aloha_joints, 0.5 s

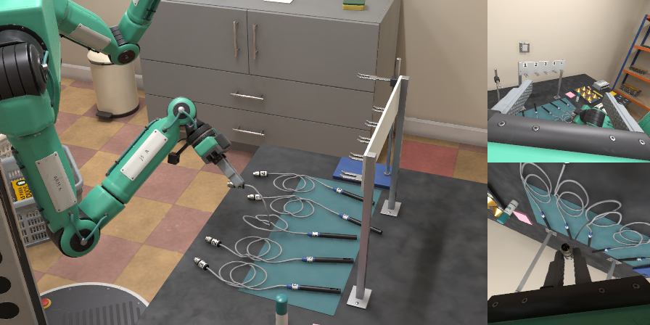R joints 4 3 -23 120 -45 -101 15, 513 -245 150, 49 -60 -63, 31 80 -52, 15. L joints 38 30 -5 122 -82 69 -18, 520 133 530, 25 -97 -7, -97 -25 2, 110. Torso joints 760. Camera 272 -1490 1052, 17 81 -56, 97 -23 -4
[0.661, 0.525, -0.089, 2.138, -1.430, 1.199, -0.321, 1.00, 0.075, 0.048, -0.410, 2.094, -0.788, -1.763, 0.254, 0.13, 0.760]

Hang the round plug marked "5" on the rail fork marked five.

[0.662, 0.525, -0.090, 2.138, -1.431, 1.199, -0.320, 1.00, 0.152, 0.165, -0.389, 2.202, -0.707, -1.779, -0.462, 0.00, 0.759]
